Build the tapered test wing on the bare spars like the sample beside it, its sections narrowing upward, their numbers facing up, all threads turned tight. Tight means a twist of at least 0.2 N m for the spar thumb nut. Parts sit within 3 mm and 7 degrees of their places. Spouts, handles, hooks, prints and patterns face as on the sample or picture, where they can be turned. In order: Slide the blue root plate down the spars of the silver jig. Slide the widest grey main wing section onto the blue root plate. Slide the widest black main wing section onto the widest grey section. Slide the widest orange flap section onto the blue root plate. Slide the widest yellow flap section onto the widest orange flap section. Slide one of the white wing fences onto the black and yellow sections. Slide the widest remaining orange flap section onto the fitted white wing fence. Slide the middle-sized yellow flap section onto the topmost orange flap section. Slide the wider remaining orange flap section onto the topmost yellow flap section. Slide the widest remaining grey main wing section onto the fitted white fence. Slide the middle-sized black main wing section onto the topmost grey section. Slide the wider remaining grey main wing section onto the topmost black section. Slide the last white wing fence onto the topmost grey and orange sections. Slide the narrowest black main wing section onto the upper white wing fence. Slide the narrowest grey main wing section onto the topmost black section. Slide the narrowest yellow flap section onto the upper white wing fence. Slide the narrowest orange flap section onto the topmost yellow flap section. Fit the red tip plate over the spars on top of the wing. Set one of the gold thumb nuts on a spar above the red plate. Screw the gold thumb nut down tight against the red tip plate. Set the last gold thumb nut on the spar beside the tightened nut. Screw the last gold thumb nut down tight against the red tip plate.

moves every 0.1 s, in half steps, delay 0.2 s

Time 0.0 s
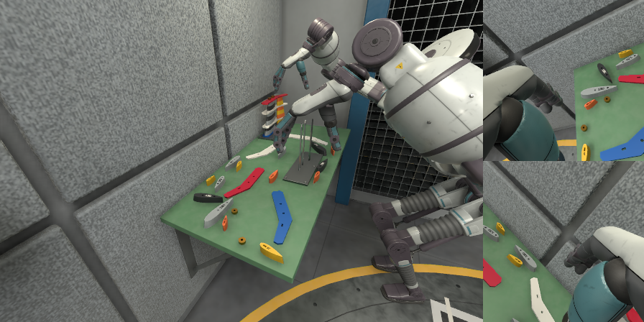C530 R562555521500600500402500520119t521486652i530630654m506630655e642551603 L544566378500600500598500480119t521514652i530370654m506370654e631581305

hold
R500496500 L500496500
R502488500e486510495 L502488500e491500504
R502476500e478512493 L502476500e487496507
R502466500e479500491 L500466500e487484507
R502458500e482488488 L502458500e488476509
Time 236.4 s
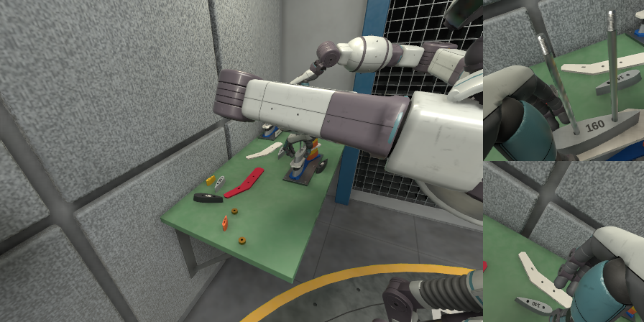C530 R570578515501600500418501557032t521532654i533584655m509584655e705534499 L565626479512596524588501452044t521474653i533410654m509410654e500531385

R483598554495492505500 L394496463496530501500e439478390
R481604556495492505500 L381514464496534501500e441492383
R481604556495494505500 L380518467496536501500e450490385
R483600556495494505500 L380518469499536502500e460492393
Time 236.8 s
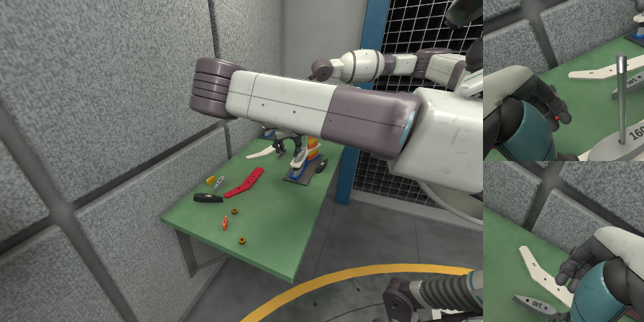C530 R567596525499600496416501554040t521528654i534589655m509589655e703540499 L549621471515597520579501438044t522474653i533410654m509410654e489524366

R485602555495492503500 L382520466499536502500e468492401
R483600556497492503500 L384520468499538502500e478486415
R483596554497494505500 L385516472499538502500e483496424
R488580542 L391520470497536503500e486500439
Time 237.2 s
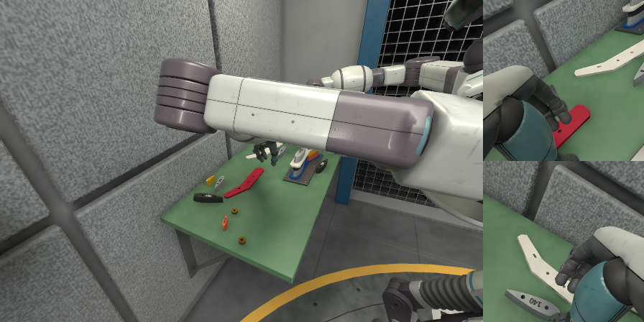C530 R563619537497600492413501549041t521528654i534589655m509589655e697548501 L524625464517598513559500419044t522474653i533410654m509410654e480522343

R491554529499498502500 L396518471497534503500e498470468
R496536517e487510499 L412516473499530502500e509456494
R497510511e492502500 L428502485501524504500e507462502
R502512501500500500500 L442514482499520504500e495512487
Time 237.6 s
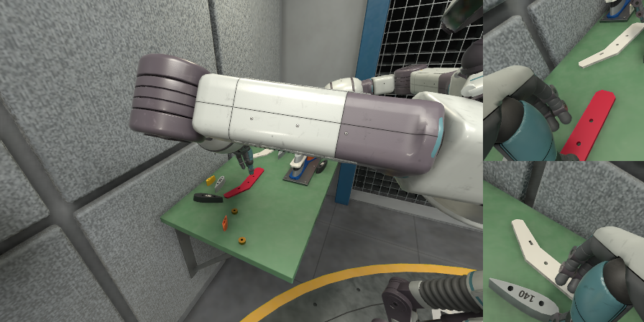C530 R561636546496599489411501546041t521528654i534589655m509589655e690556502 L500630457518598506535499406044t522474653i533410654m509410654e477519331

R499504504 L443508486501518504500e482556461
L435512480499520502500e477588442
L425518474499524502500e479604443
L413508477501528504500e489588455
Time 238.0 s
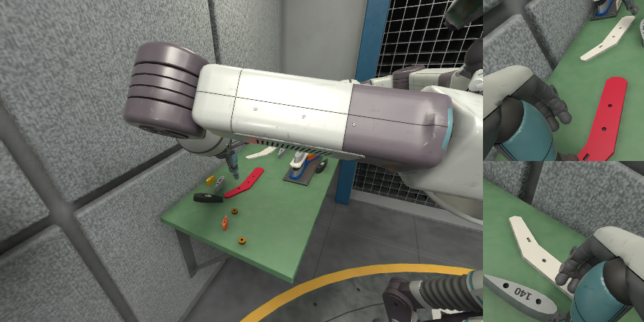C530 R560638549494599489411500546041t521528654i534589655m509589655e688556502 L486630454516599504519501402044t522474653i533410654m509410654e477519327

L407524468499530502500e493590473
L395520469499532504500e498576490
L395520469499532504500e501564504
L404518473501528504500e504550515
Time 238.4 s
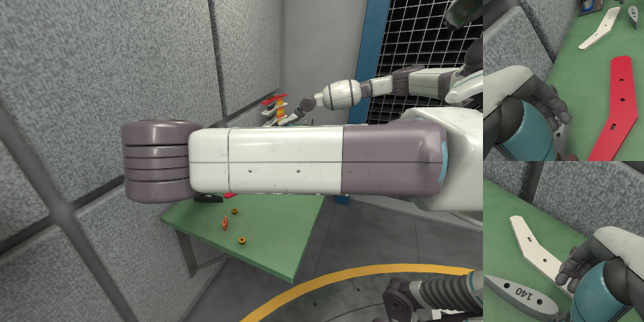C530 R560638548495599489411500546041t521528654i534589655m509589655e688556502 L468634448515599500499500400044t522474653i533410654m509410654e474540317

L426516478500520502500e504534522
L447508487500512502500
L469508491499508502500
R500500500 L484502496
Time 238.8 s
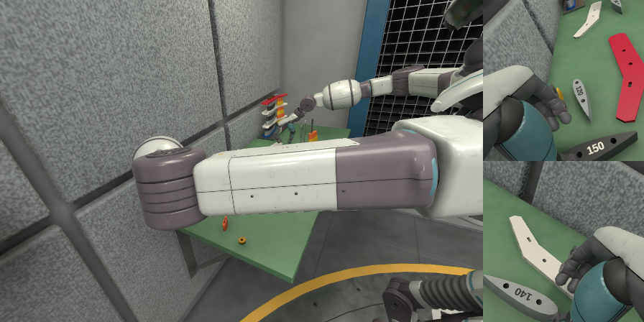C530 R560638548495599489411500546041t521528654i534589655m509589655e688556502 L447638442513599498479501402044t522474653i533410654m509410654e474551320

L493502498499502502500
L498500499
hold
hold
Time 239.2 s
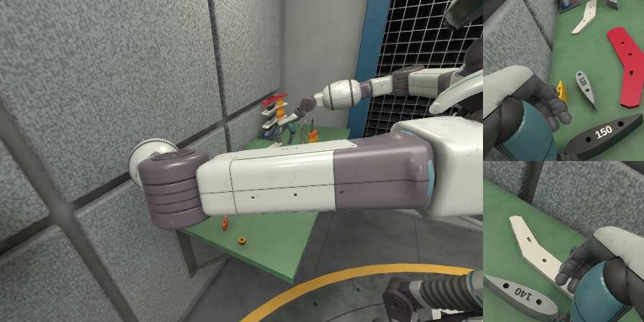C530 R560638548495599489411500546041t521528654i534589655m509589655e688556502 L443639441512599497476500403044t522474653i533410654m509410654e475553322

L509510502
L515522502
L517538502
L513546503
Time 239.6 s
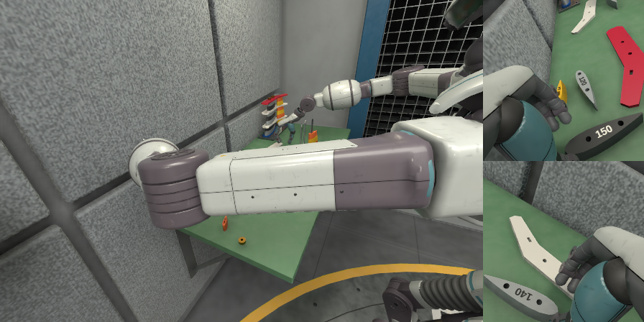C530 R560638548495599489411500546041t521528654i534589655m509589655e688556502 L443639441512599497476500403044t522474653i533410654m509410654e475553322

L509544502
L502532500i500501500m500501500e501512506
L500518500t500496500i500505500m500504500
L500510500
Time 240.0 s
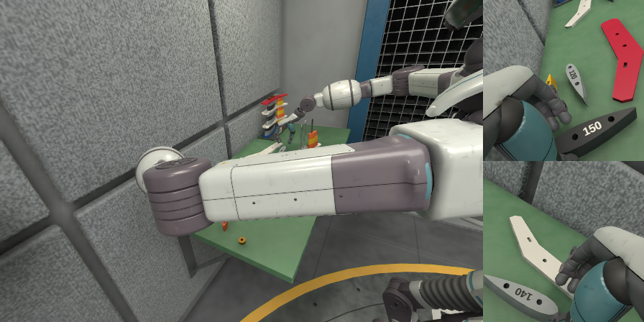C530 R560638548495599489411500546041t521528654i534589655m509589655e688556502 L446648441512599497475500403044t522474653i533410654m509410654e475558323

Li500505500m500504500
Lt500497500m500503500
Li500503500m500504500
Lt500497500i500505500m500504500
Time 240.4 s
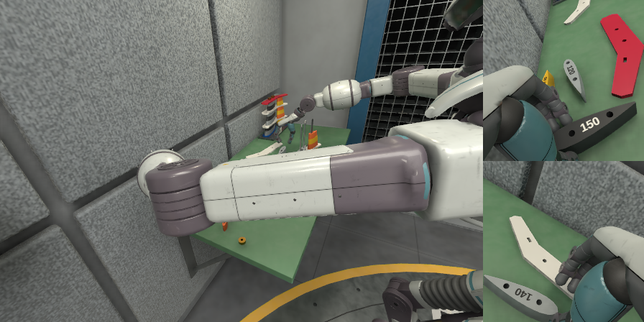C530 R560638548495599489411500546041t521528654i534589655m509589655e688556502 L446651441512599497476500403036t522471653i533415654m509414654e475559323

Lt500497500m500504500
Lt500497500i500505500m500504500
Lt500502500i500499500m500504500
Lm500504500
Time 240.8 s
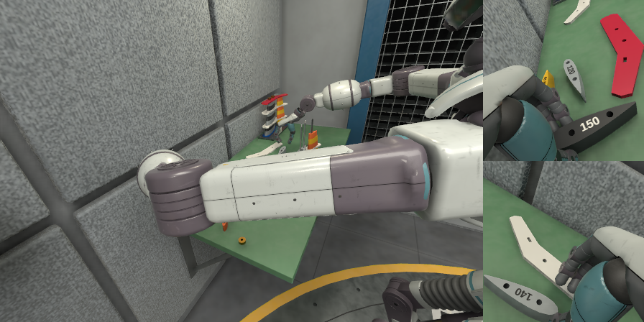C530 R560638548495599489411500546041t521528654i534589655m509589655e688556502 L446651441512599497476500403029t522468653i533419655m509419654e475559323

Li500499500m500501500
Lt501485497i499508498m499504498
Lt502471493i498515496m499510496
Lt503463488i498519494m499516493
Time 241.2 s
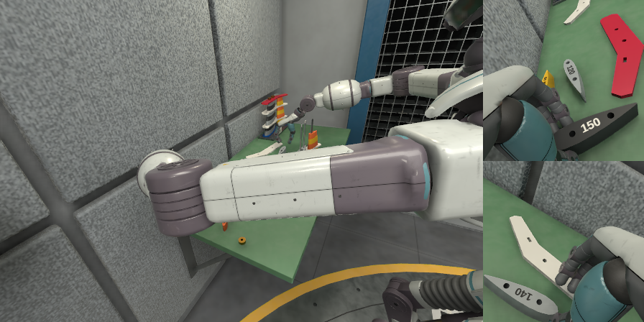C530 R560638548495599489411500546041t521528654i534589655m509589655e688556502 L446651441512599497476500403030t522471653i533419655m509422654e475559323

hold
Lt504465487i498520493m499518492
hold
hold
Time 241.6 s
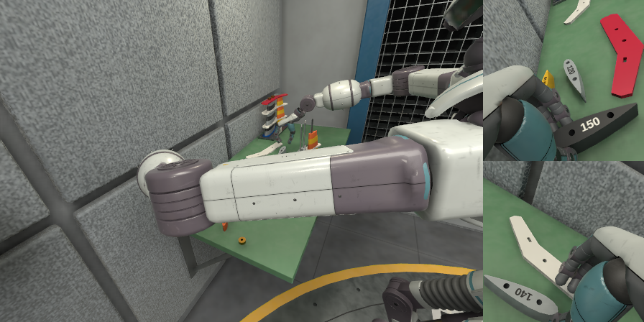C530 R560638548495599489411500546041t521528654i534589655m509589655e688556502 L446651441512599497476500403023t521466653i534422654m509423654e475559323

hold
L500486500
L502466501
L518440508500492500500
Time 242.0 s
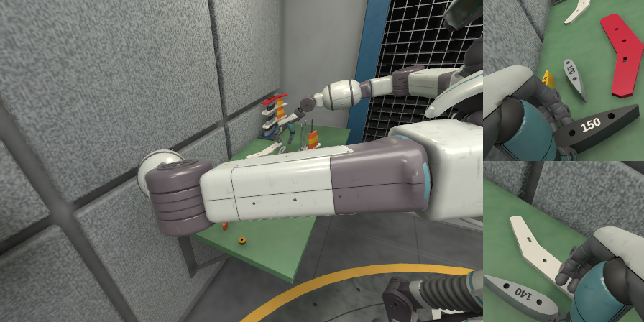C530 R560638548495599489411500546041t521528654i534589655m509589655e688556502 L446651441512599497476500403023t521466653i535422654m510423654e475559323

L539420515500484500500e493438471
L560410526500478500500e494420475
L574408532502476500500e496416478
L586414536502474500500e500410492
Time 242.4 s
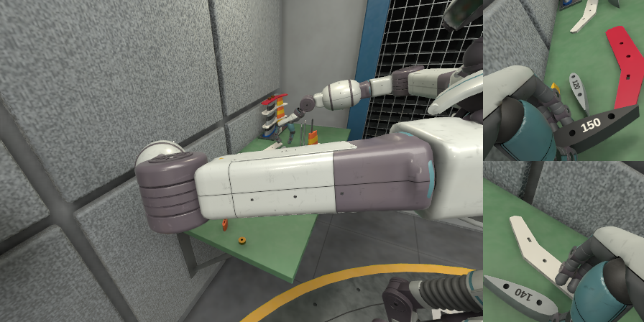C530 R560638548495599489411500546041t521528654i534589655m509589655e688556502 L450640443512599497481500402023t521466653i535422654m510423654e474551319

L584412536500472500500
L584412538500470498500
L587416540500468498500e517392525
L587416542500468498500e523398531
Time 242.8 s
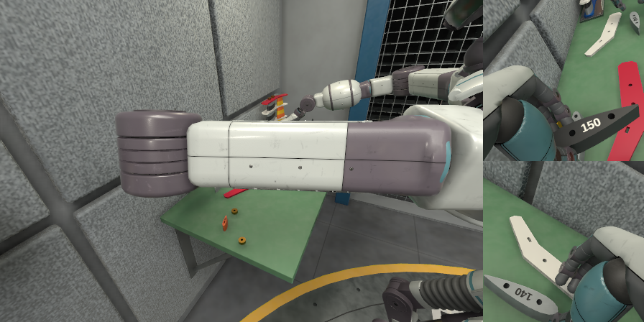C530 R560638548495599489411500546041t521528654i534589655m509589655e688556502 L467620450511599500501500400023t521466653i535422654m510423654e474531317

L586414544501468498500e521424534
L584422545500466498500e522438538
L581418551500466500500e529430550
L590426551500466500500t505465487e537426563
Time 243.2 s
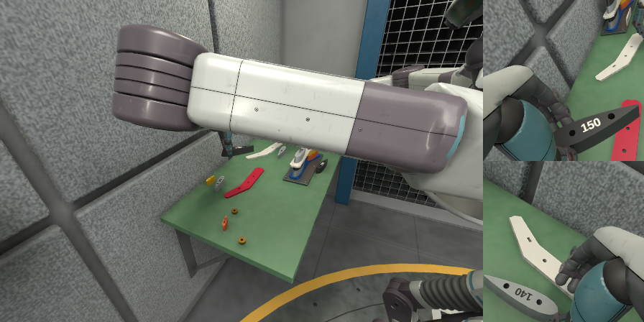C530 R560638548495599489411500546041t521528654i534589655m509589655e688556502 L486603459512599503524500403023t521466653i535422654m510423654e478511323

L599440547500466498500e541434570
L610450542500468500500e543440571
L616464534500468500500e547450577
L619474529500468500500e550456580
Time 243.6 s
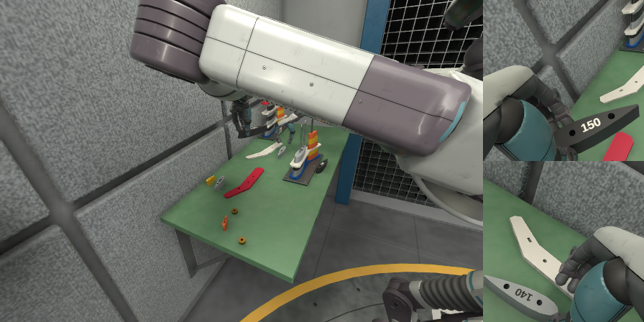C530 R560638548495599489411500546041t521528654i534589655m509589655e688556502 L505587470511599506548500412023t522466653i535422654m510423654e486496336

L622484524500468498500e557458586
L623488522500470500500e564460589
L624490518500470500500e569466590
L617494515500474500500
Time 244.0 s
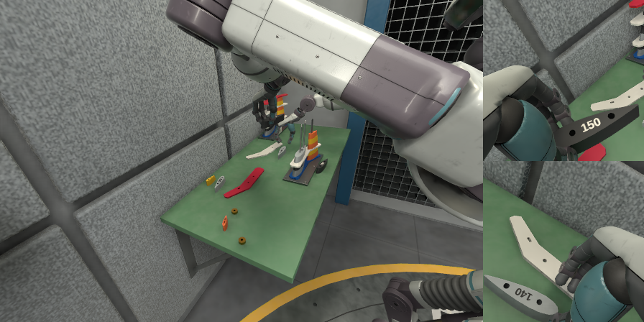C530 R560638548495599489411500546041t521528654i534589655m509589655e688556502 L530581476509599508568500426023t522466653i535422654m510423654e497486353

L605494516500478500500e547508579
L586498513500482498500e533520566
L567502510500486498500
L545504507500492500500
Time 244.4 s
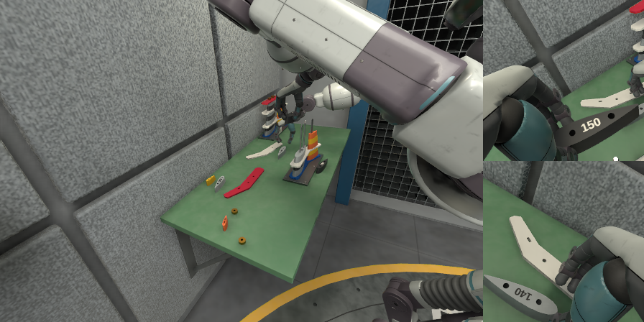C530 R560638548494599489411500546041t521528654i534589655m509589655e688556502 L555579480506599511581501441023t522466653i535422654m510423654e509482371

L530510503498494500500t506465487i496520493
L515508500
L504506499
L498504500
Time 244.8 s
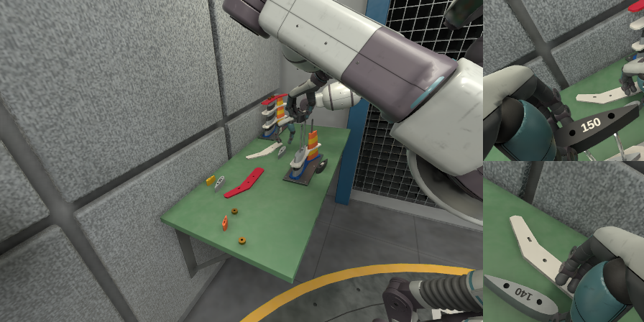C530 R560638548495599489411500546041t521528654i534589655m509589655e688556502 L566580481506599511586500448023t522466653i535422654m510423654e516483380

hold
hold
hold
hold
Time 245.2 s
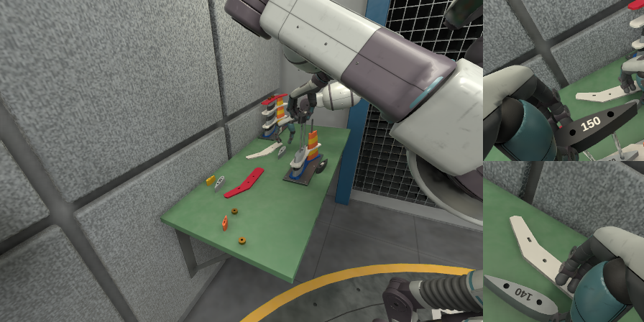C530 R560638548495599489411500546041t521528654i534589655m509589655e688556502 L567581481506599510586500448023t523466653i534422655m509423654e516484381

L498502499502498500500
L493504498
L491504496500498498500
L493504496500498498500
L496508499500498500500
